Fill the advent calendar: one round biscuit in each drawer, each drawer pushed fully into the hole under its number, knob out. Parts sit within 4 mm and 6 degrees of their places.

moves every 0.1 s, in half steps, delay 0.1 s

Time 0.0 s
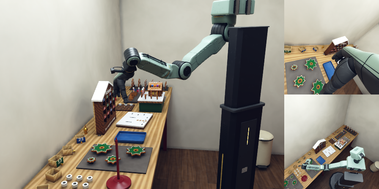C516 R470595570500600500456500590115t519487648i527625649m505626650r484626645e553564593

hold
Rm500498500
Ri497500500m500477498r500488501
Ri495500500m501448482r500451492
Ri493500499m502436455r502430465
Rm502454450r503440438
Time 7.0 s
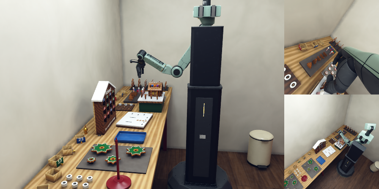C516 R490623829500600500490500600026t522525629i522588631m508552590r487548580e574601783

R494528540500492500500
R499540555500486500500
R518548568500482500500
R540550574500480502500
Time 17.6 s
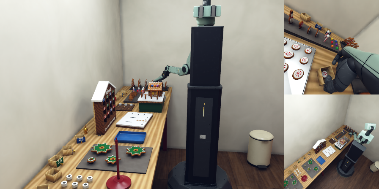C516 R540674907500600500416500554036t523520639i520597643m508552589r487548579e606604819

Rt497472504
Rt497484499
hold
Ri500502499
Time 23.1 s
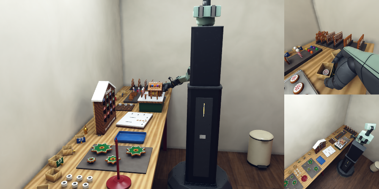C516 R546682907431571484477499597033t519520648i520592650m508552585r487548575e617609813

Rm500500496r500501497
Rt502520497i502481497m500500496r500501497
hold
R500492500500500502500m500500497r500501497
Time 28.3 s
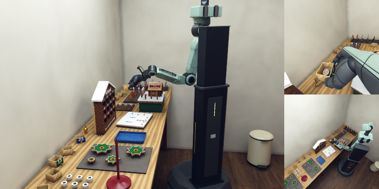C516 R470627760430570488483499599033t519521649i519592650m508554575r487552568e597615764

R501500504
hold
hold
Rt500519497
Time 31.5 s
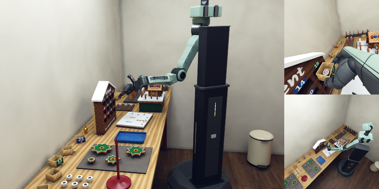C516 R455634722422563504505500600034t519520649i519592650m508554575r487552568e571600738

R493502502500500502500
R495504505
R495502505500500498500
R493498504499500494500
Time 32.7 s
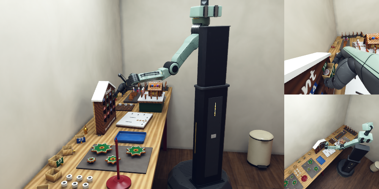C516 R445633723430570512517500599034t519520649i519591650m508554575r487552568e555585731

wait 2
Rt501515498i502486498
Rt500505500i501495500
Rt500499500i500501500
hold
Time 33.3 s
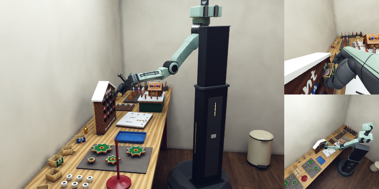C516 R445633723430570513518500598034t519520649i520592650m508554575r487552568e554584730

Ri500501500
Rt500499500
Rt500497500i500503500
Rt501494500i500506500m500499504r500498503
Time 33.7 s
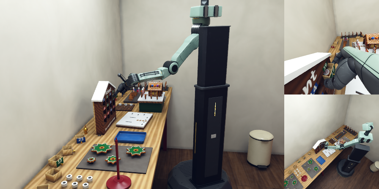C516 R445633723430570513518500598037t519518649i519594650m508554575r487552568e554584730

Rt501496500i500505500m500498508r500497507
Ri500502500m500498509r500497508
Rm500499508r500499507
R511500498m500500506r500499505
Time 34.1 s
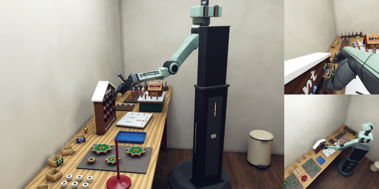C516 R445632723430570513518500598043t520513649i519599650m508552584r487549575e554584730

R521500497500498502500t500501500
R526496494493492502500m500501502r500500502
R527494492487488501500
R521492489487488501500m500500501
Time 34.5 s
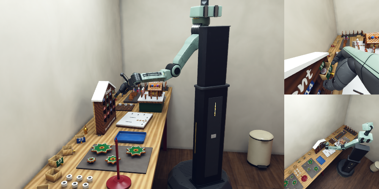C516 R449632721429570507514504599043t520514649i519599650m508552589r487548579e559589732

R510496478494492501500
R495500470
R484500471500500500500
R480500481
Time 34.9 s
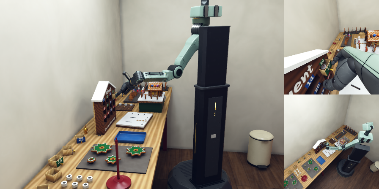C516 R450631716429570501509508599043t520514649i519599650m508552589r487549580e563593733

R477500492
R477498501
R479498503
R479500501
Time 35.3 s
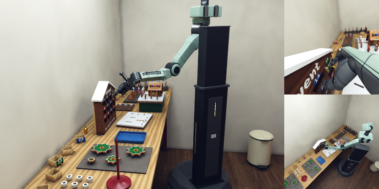C516 R445631715429570501509508599043t520514649i519599650m508552590r487549580e558587730

R482498500
R489500502
hold
hold
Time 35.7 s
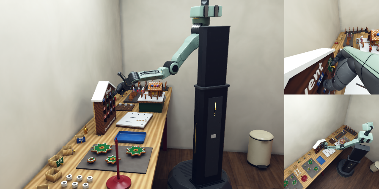C516 R443631715429570501509508599042t520514649i518598650m508552590r487549580e555584730

R502500500
R511500498i502500500
R526500496
R536498495
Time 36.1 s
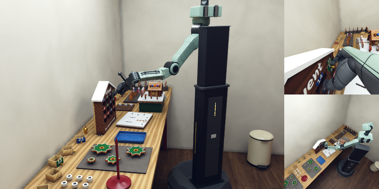C516 R444631715429570501509508599042t520514649i520598650m508552590r487549580e556585730

R530498495i499500500
R519500497i499500500
R509502498
hold
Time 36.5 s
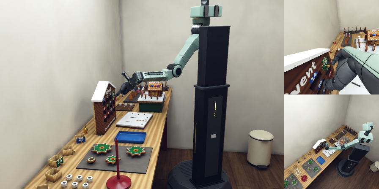C516 R450631714429570501509508599042t520514649i519598650m508552590r487549580e561590731

hold
R500498500
hold
hold
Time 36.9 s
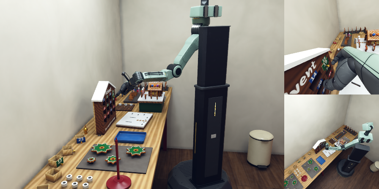C516 R450631713429570501509508599042t520514649i519598650m508552590r487549580e561590731

Rt500499500i500501500
Rt500494501i500508501
Rt500484501i500515501
Rt500481500i500523499
Rt500480498i501515498
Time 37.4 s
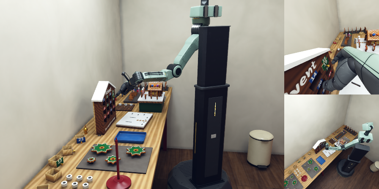C516 R450631713429570501509508599054t520507650i519607651m508552590r487549580e561590731

Ri501511498
Ri500505499
hold
hold
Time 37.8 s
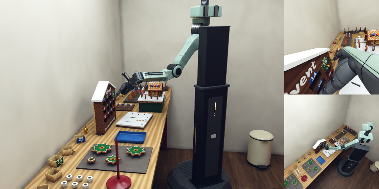C516 R450631713429570501509508599082t520488648i520625648m508552590r487549580e561590731

hold
R502498507500496500500t500508501i500497501
R506496516500494498500t500511501i500494501
R513490532501488494500t500513501i500491501
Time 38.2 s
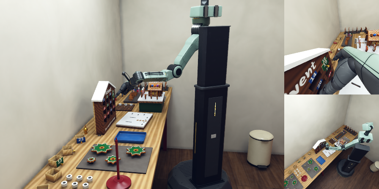C516 R450631714429571499507508599077t520492648i520623649m508552590r487549580e562591732

R517484547500480492500t500511500i500490500
R522482561500476492500t500511500i500495499
R525480568502474492500t500510498i500497498
R526478570504470491500t500510493i500496499
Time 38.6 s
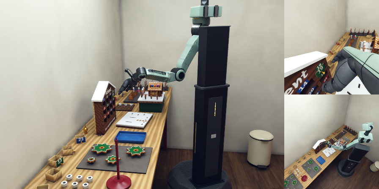C516 R455628725435575489492508599055t520507649i520610651m508552590r487549580e570600742

R527478577505466489500t501511485i500493500
R528476581505466489500t502510482i500491495
R529474581507466489500t501505490i500490490
R529476581507466489500t501505494i501490485
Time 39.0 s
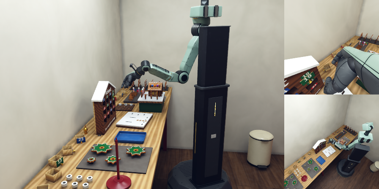C516 R461623742446581476467506594036t521521632i520600647m508552590r487549580e579608755

R530476579507466489500i502491485
R528476579509466490500t501504498i500500501
R528476579511466490500t500506498i499498504m500500498r500500498
R528476579511466490500t500499500i501498496m500500501r500500501
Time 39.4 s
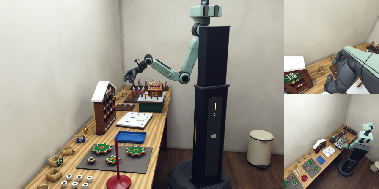C516 R468617759460586468444505582028t522526629i521592637m508552589r487549580e585612765

R528476579510464492500t500498500i502498492m500500501r500500501
R530476579510464492500i501500494m500500501r500500501
R530476579512466493500t500501500i500501501
R528476577512466493500t500506499i500496501m500500497r500500497
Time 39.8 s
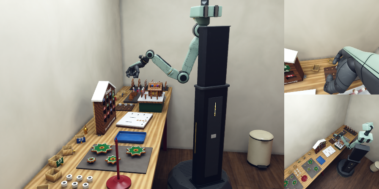C516 R476612777475591466423503564027t522525629i522590631m508552590r487549580e585612773

R528476577512466493500t500501500i499500500m500500499r500499500
R528476577514466495500t500502499i500498498m500500499r500500499
R528476577514466495500t500503499i501496497m500500497r500501497
R529478573512468495500t500505499i501494498m500500496r500500496
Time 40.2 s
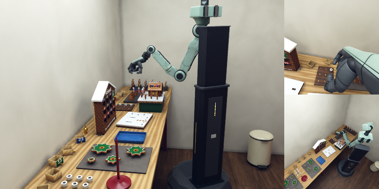C516 R483607795487595470409501542023t522528628i522588631m508552588r487548579e582610782

R525478564511470497500t500496501i500501500m500500502r500500502
R519484550509476498500
R513490532506486499500
R506494516504492499500
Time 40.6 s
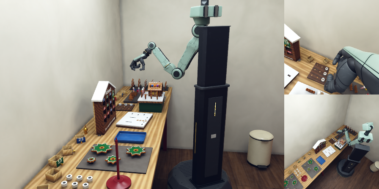C516 R488603808494597475403500522025t522526629i522587630m508552589r487549579e578607791

R503498505
R500500500500500500500
hold
hold
B500500498
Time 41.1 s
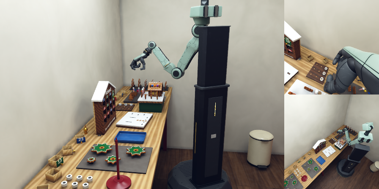C516 R489603809495597476402500520026t522525629i522588630m508552589r487549580e578607792

B500500490
B500500478
R501500502 B500500467
B500500458
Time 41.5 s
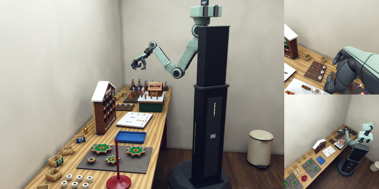C516 R491603815494597477403500525026t522525629i522588630m508552589r487549580e579607794

R503500503 B500500451
B500500446
B500500442
R500498500 B500500440
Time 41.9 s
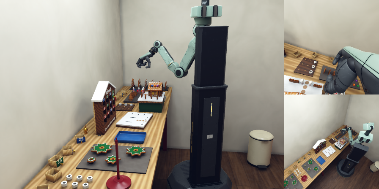C516 R503603836491597478408500540026t522525629i522588630m508552589r487549580e586607800

B500500440
B500500443
B500500448
B500500455
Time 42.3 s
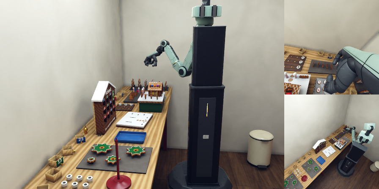C516 R521602857487597480417500556026t522525629i522588630m508552589r487549580e595607807

B500500463
B500500473
B500500484
R497500497
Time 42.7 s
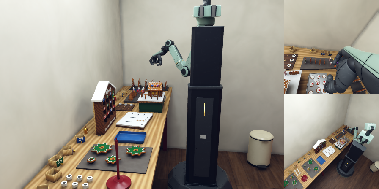C516 R532602867484597481423500564026t522525629i522588630m508552589r487549580e602607810

hold
hold
hold
R502500500
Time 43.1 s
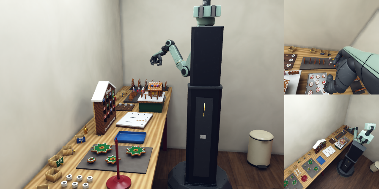C516 R532602867485597482423500564026t522525629i522588630m508552589r487549580e602607810

hold
hold
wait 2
R500504500
R500512500e500514500
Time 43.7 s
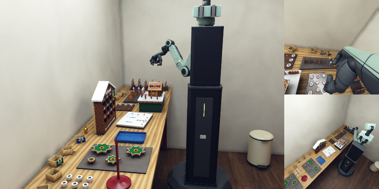C516 R532603867485597482423500564026t522525629i522588630m508552589r487549580e602607810

R500522500e500524502
R500528500e500532502
R500534500e500536500
R500544500e502540499
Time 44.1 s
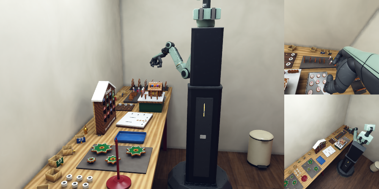C516 R532608867485597482423500564026t522525629i522588630m508552589r487549580e602611810

R500550500e503544495
R500550500e503544495
R502542500e500542498
R500538500e500540502
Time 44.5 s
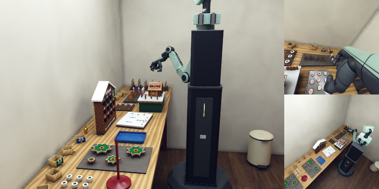C516 R532619867485597481423500564026t522525629i522588630m508552589r487549580e603621809

R500538500e500540502
R500540500e500540500
R500540500e500540498
R500540500e500540500
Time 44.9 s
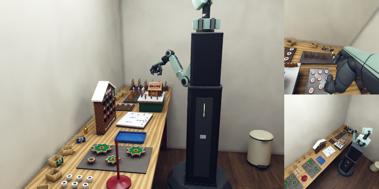C516 R532628867485597482423500564026t522525629i522588630m508552589r487549580e603630809

R500540500e500540500
R500538500e500540500
R500536500e500540500
R500536500e500540502
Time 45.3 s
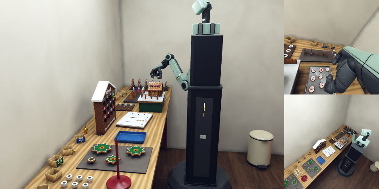C516 R532637867485597482423500564026t522525629i522588630m508552589r487549580e603639809

R500540500e500540500
R502540500e500540500
R502540499e500540500
R500542498e500540498
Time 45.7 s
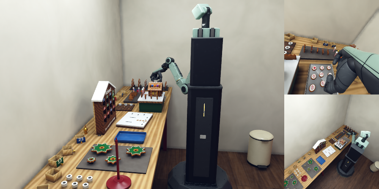C516 R532646867485597482423500564026t522525629i522588630m508552589r487549580e603648809

R500540500e500540500
R500538500e500540502
R500540500e500540500
R500540500e500540500
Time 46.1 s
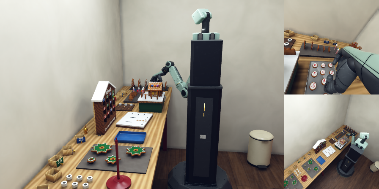C516 R532655867485597482423500564026t522525629i522588630m508552589r487549580e603657809

R500538500e500540502
R500540500e500540500
R500538500e500538500
R500538500e500538500
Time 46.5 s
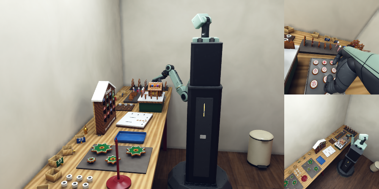C516 R532664867485597482423500564026t522525629i522588630m508552589r487549580e603666809

R500538500e500538500
R500536500e500538502
R500528500e497536505
R500520500e496530507
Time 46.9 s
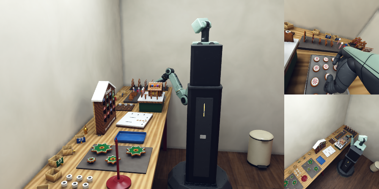C516 R532672867485597482423500564026t522525629i522588630m508552589r487549580e603675809

R500512500e497516503
hold
hold
R505500503
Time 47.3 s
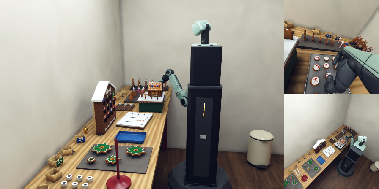C516 R532674867485597482423500564026t522525629i522588630m508552589r487549580e602679810

R507500506500502500500
R505514503
R502532500
R500532500
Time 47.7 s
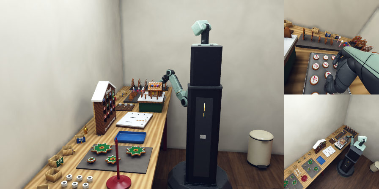C516 R533676868484597482424500565026t522525629i522588630m508552589r487549580e603679810

R500522500
hold
hold
R500500500
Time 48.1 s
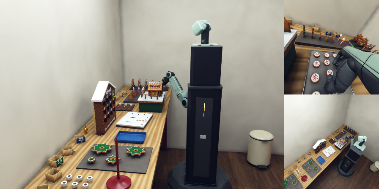C516 R533680868484597482424500565026t522525629i522588630m508552589r487549580e605681807

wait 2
R500504500
R500512500
R501522502
R501530502
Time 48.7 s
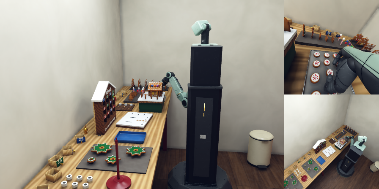C516 R533682868484597482424500565026t522525629i522588630m508552589r487549580e605681807

R500532500
R500532500
R500524500
R500514500
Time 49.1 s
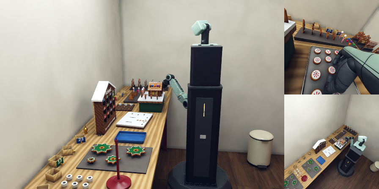C516 R533688868484597482424500565026t522525629i522588630m508552589r487549580e607682804

R500506500
hold
Rt500502500i500499500
Rt500505500i500495500
Rt500508500i501492500
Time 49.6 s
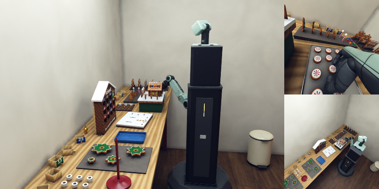C516 R533690868484597482424500565026t522525628i522587630m508552589r487549580e608683803

Rt500508501i501493501
Rt500501500i500499500m500500499r500500499
Rt500500499i500500499m500500496r500500496
R500504500t500501499i500498499
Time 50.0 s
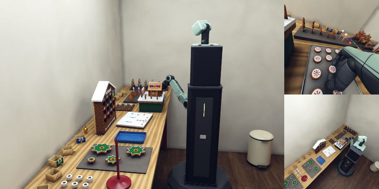C516 R533690868484597482424500565017t523531629i523581631m508552589r487549580e608683803

Rm500500496r500500496
Rt500502500m500500496r500500497
Rt500502500m500500496r500500497
Rm500500497r500501497
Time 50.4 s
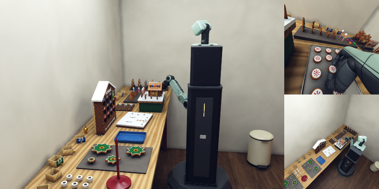C516 R533690868484597482424500565017t523531628i523581630m508553584r487549574e608683803

Rm500500498
R500500500
R500498500
R500496500
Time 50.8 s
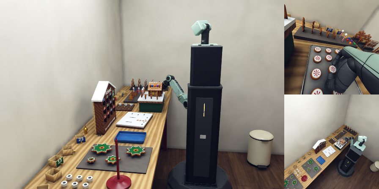C516 R533690868484597482424500565016t523532628i523581630m508553581r487550572e608683803

R500492500
R500488500m500500501r500500501
R500484500
R502472500
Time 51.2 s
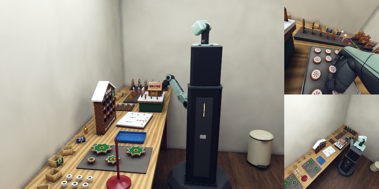C516 R533688868484597482424500565016t523532628i523581630m508553581r487550572e607682804

R506462501500502500500
R522462512500506500500
R542472523500510500500
R563478536498514500500
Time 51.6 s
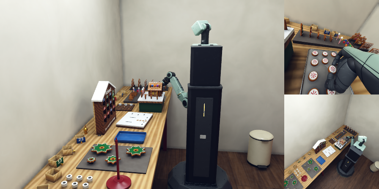C516 R537680870484597483426500567016t523532628i523581630m508553582r487550572e606681807

R580480544498518500500
R587478548500520500500
R589480549500520500500
R591478549500520500500
